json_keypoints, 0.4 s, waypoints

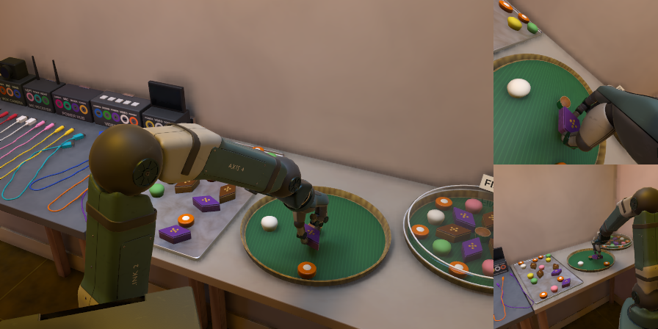R 325 -412 56, -4 -2 -100, 56 -83 0, 18, tips 15 23 124, 16 70 126, 7 43 69. Base. Camera -579 -85 849, 82 -17 -54, -22 -97 -3
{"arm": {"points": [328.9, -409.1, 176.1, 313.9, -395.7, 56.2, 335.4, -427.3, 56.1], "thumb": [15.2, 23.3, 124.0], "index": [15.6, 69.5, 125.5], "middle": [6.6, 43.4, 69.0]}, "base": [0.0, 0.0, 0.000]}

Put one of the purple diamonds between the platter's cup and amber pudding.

{"arm": {"points": [321.6, -418.4, 162.1, 317.6, -407.2, 42.2, 329.0, -427.5, 42.2], "thumb": [15.6, 27.1, 123.4], "index": [16.0, 66.4, 124.9]}}
